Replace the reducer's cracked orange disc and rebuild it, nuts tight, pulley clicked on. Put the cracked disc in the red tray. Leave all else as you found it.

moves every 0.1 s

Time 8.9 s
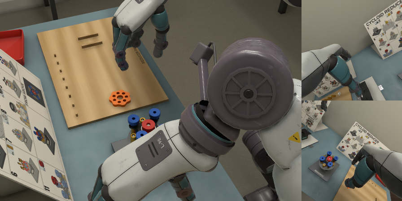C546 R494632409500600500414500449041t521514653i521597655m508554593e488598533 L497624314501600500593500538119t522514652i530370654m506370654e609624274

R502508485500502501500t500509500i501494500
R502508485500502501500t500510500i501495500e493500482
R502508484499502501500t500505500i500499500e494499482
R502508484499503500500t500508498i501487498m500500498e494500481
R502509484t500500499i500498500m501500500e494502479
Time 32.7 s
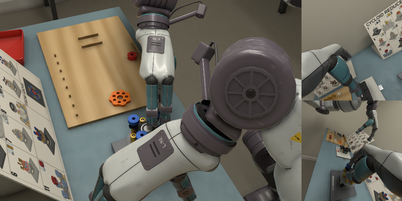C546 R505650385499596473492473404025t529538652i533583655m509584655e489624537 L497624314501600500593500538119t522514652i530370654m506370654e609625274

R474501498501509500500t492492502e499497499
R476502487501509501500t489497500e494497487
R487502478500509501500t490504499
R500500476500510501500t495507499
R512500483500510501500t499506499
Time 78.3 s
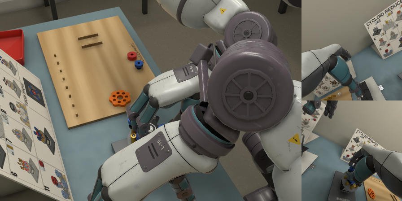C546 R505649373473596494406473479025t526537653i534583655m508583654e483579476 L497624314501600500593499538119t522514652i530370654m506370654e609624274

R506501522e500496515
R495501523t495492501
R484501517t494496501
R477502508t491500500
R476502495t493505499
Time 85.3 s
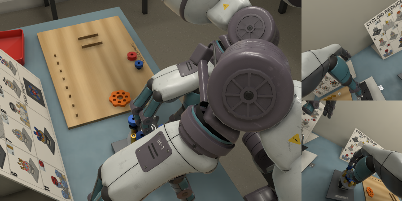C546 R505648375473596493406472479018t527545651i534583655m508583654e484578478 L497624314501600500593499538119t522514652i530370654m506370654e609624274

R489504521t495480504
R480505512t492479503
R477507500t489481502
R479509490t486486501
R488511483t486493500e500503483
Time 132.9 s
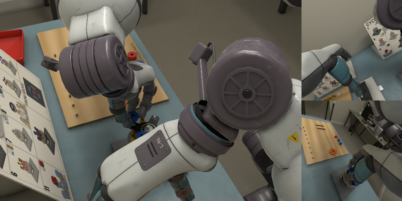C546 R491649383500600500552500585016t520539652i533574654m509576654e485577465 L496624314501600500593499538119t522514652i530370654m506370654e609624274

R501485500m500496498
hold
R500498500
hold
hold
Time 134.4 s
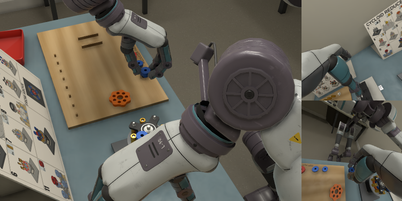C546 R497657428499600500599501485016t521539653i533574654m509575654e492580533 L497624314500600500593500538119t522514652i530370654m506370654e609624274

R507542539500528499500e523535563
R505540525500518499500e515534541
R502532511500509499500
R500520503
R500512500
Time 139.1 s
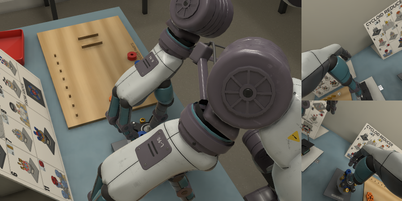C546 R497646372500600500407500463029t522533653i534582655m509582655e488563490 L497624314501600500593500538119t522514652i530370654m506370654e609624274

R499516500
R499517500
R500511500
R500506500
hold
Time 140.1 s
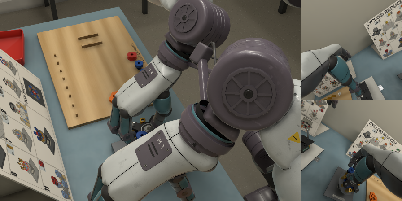C546 R496652372500600500407500463021t522536653i534578655m509578655e487567489 L497624314501600500593500538119t522514652i530370654m506370654e609624274

Rt500504500i500495500m500494499
Rt500499500i500495500m500498500
Rt500501500i500499500
Rt501509498i499497499m499496498
Rt501518495i498493497m499492496
hold
Rt501516495i499492497m500492496
Rm500492497
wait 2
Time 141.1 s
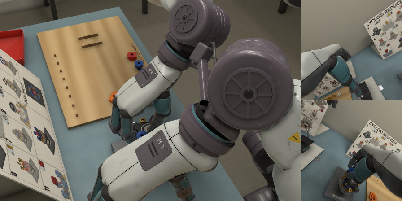C546 R496652372500600500407500463015t522539653i534574654m509575654e487567489 L497624314501600500593500538119t522514652i530370654m506370654e609624274

R500500500500483500500e500502517
R500500500500465500500
R500500501500457500500t501517495i498492498m499491497e498514542
R499500501499457499500t500519494i498491497m499491496
R500500500499460499500t499520493i498489496e500513532
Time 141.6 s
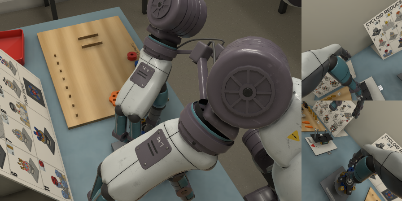C546 R496652373499600501440500420012t525541652i534575655m508571654e486572503 L496624315501600500593500538119t522514652i530370654m506370654e609624274

R500500500499463499500t497520493i498487495e501508523
R501499499499465499500t494520493
R501499499499466499500m501495498
R501499499499467499500e491536507
R500499499500467499500e488549501
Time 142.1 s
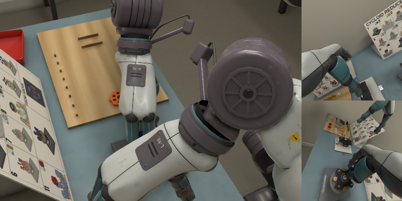C546 R496652373499600500492500400011t524541652i535574654m508572654e485581511 L497624314501600500593500538119t522514652i530370654m506370654e609624274

R499500499500467499500i497489497m500491496
R499500499500465499500
R500500499500462499500
R500500499501463499500t499513496i498493497m500494497e493525475
R500500499501477499500t500503499i500498499m500498499
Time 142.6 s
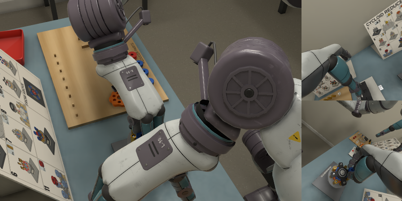C546 R496652373499600499558500419012t522541652i534573655m509573654e480600504 L497624314501600500593499538119t522514652i530370654m506370654e609624274

Rt500499500i500501500m500501500
hold
Rt499500500i500501500m500502500
Rt499500500i500501500
Rt499497500i500504500m500504500
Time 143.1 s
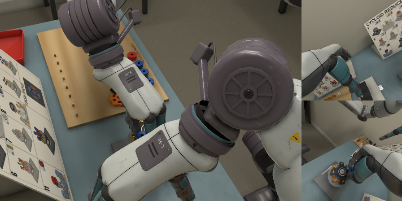C546 R496652372500600500564500423017t523537653i535575655m508575654e480601502 L497624314501600500593500538119t522514652i530370654m506370654e609624274

Rt499493499i500509499m500510500
Rt499493500i499508500
Rt499497500i499504500m500505500
Rt499501501
hold
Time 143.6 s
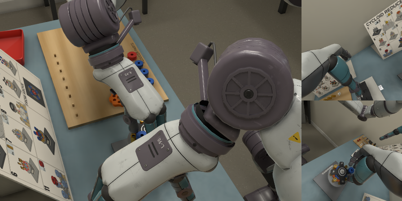C546 R496652373500600500564500423031t521532653i533583654m509584654e479601502 L497624314501600500593500538119t522514652i530370654m506370654e609624274

R500499500498500498500
R500497500493500494500
R500496501488500490500
R499496502485500488500
R497497499486501489500e503528518
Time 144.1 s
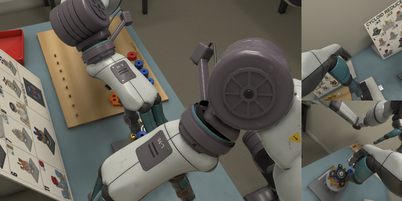C546 R496650372514598483562478425030t521533654i533583654m508584654e480611508 L497624314501600500593500538119t522514652i530370654m506370654e609624274

R494498489492506494500
R495499479497510498500
R504499475500511499500t500501499
R512500480500512500500t501503499
R519500490500512501500
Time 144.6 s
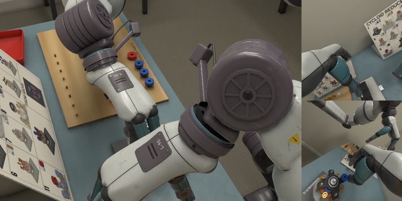C546 R497650362514596477547473416032t519531653i533583654m508584654e480612507 L497624314501600500593499538119t522514652i530370654m506370654e609624274

R522499502499513501500t503504499e503480514
R518500514499513500500t505502500e506478525
R509500521499512500500t506498501
R496500522499512500500t505495502
R486501518500512499500t502494502
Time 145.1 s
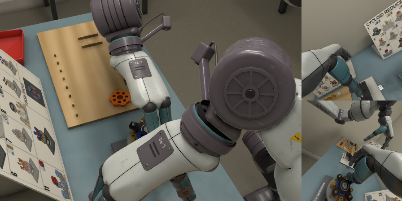C546 R501649370508596473527472408027t526536653i533583654m508584654e483602519 L497624314501600500593500538119t522514652i530370654m506370654e609624274

R478500508500512499500t499495501
R476500498500512500500t496495501e503485503
R480501486500512501500t493497500 Le500500500
R488501478500512501500t492501499e497477482
R500503476501512500500t494506499
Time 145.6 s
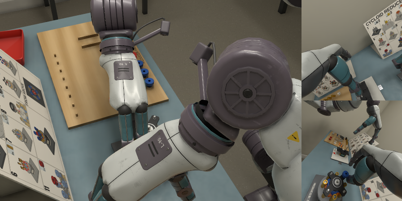C546 R492650366503596473507473404037t519526654i533583654m508584654e484595519 L497625314501600500593499538119t522514652i530370654m506370654e609625274

R511498480500512501500t499508499
R520498491500512501500t502507499
R523499503500513501500t504504500
R517500514500513500500t506500501
R507501521499513500500t506496501
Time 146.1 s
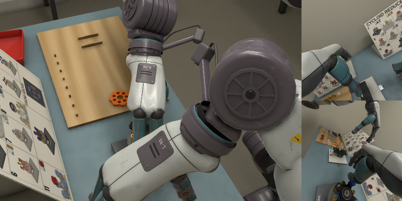C546 R500649365497596473486473405023t522540652i533583654m508584654e484588515 L497624314501600500593500538119t522514652i530370654m506370654e609625274

R494500522499512501500t503494501
R485500519500512501500t500492501e504504518
R478501510501512500500t496492502e502501506
R474502499501512500500t493493501e498503497
R478503487500512500500t491498500e494506484
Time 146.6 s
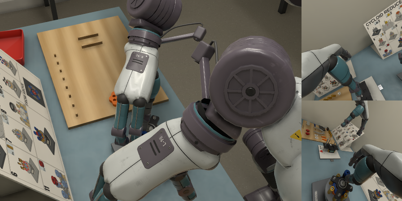C546 R491649371491596474465473410037t523526654i533583654m508584654e485591522 L497624315501600500593500538119t522514652i530370654m506370654e609624274

R486501479500512501500t493503499e492503474
R501502477501512501500t497506499e491502468
R512500481501513501500t501507500e492500468
R520499491500513501500t505507500e495498473
R523499502500512501500t510502501
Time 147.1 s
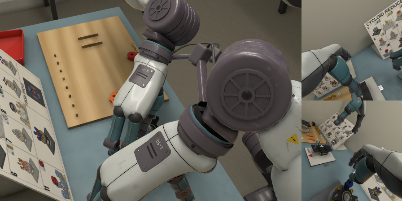C546 R493649363486596477447473420023t515540652i533583654m508584654e482591508 L496624314501600500593499538119t522514652i530370654m506370654e609624274

R519500514500512501500t510496501
R510501522500513501500t507492502
R496501524500513500500t502491502
R485501520501512500500t498491502e502499507
R478501510501512500500t495493501e501497498
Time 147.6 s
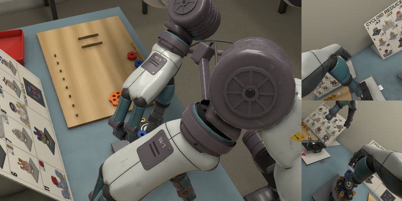C546 R494649373481596480431473433034t528529654i533583654m508584654e482592509 L497624314501600500593500538119t522514652i530370654m506370654e609624274

R476501502501511501500t493498500e499496495
R483501499t494503499
R492500500t496506499
R498500501500501500500t499505499
hold
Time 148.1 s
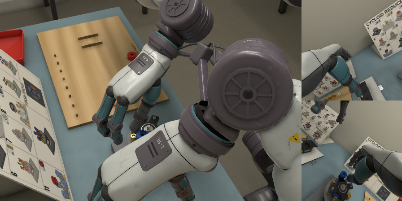C546 R488649373479596482426473439032t520531653i533583654m508584654e482591509 L497624314501600500593499538119t522514652i530370654m506370654e609624274

Rt501502499
Rt501501500
Rt501501500
R501500499
R501500495500502501500
R497500488500508501500
R495500482501514500500
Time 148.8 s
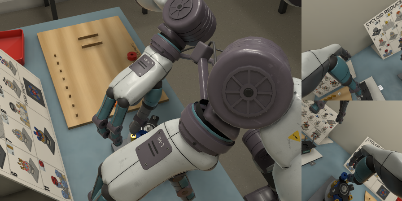C546 R488649372478596483424472441031t520532653i533583654m508584654e481591504 L497624314501600500593500538119t522514652i530370654m506370654e609624274

R502500480501517500500e497492451
R512500483500517500500t505500500e499492450
R521500492500518500500t506497501e500494455
R523501504500518501500t505494502e501496463
R518501516501518501500t503493502e501498475
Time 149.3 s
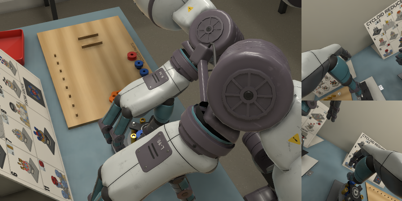C546 R493649366474596490409473468026t524537653i533583654m509584654e481588483 L497624314501600500593499538119t522514652i530370654m506370654e609625274

R508500524501518501500t499493501e502494486
R496500525501517500500e504486494
R487501521501517500500t495498500e506478495
R479501512501518500500t495502500e507476490
R476500500501518500500t496506499e508475482
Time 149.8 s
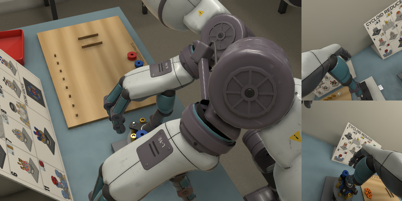C546 R490649377472596498404472498038t521525654i533583654m508584654e483581479 L497624314501600500593500538119t522514652i530370654m506370654e609624274

R481500489501517500500t499508499e511476468
R487498483501515500500t503508499e512478464
R493495487501509500500t505505500e510481476
R496493494t505501500e509482488
R500490500500501501500t501499500e508480497
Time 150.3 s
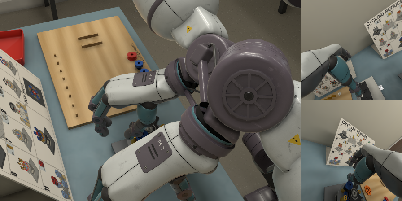C546 R484648372473596505405473517028t521535653i533583654m508584654e487570468 L497624314501600500593499538119t522514652i530370654m506370654e609624274

R508490501499500498500e506485500
R527496500498500489500e500497505
R536503499497500481500e495508509
R524506500497500481500e493513513
R507505501497500485500
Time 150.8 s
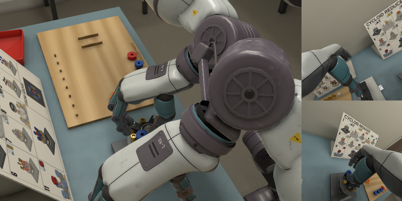C546 R496646372492600502402492518030t521533653i533583654m508584654e487569471 L497624314501600500593500538119t522514652i530370654m506370654e609624274

R499503501
R498501500499500497500
hold
hold
hold
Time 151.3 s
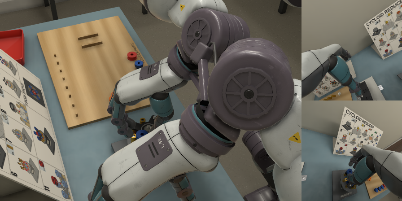C546 R496647372500600500402500518030t521533653i533583654m508584654e486572474 L497624314501600500593500538119t522514652i530370654m506370654e609624274

hold
hold
R501504500
R501508499
R501510499
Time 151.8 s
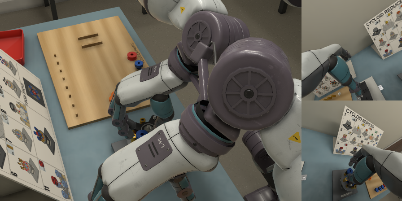C546 R496648372500600500402500518030t521533653i533583654m508584654e486573473 L497624314501600500593500538119t522514652i530370654m506370654e609624274

R500508500
hold
R500501500
Rt500501500i500499500
Rt500504500i500496500m501496500
Ri500496500
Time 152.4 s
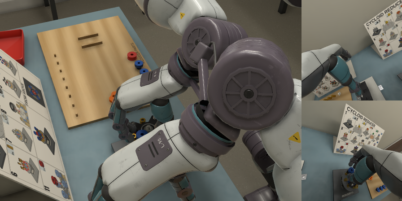C546 R496651372500600500402500518027t522534653i533582654m509583654e485574473 L497624314501600500593500538119t522514652i530370654m506370654e609624274

Rt500504500i500496500m500496500
Rt500503500i500495500m500496500
Rt500503500m500496500
Rt500498500i500495500m500496500
Ri500501500m500496500
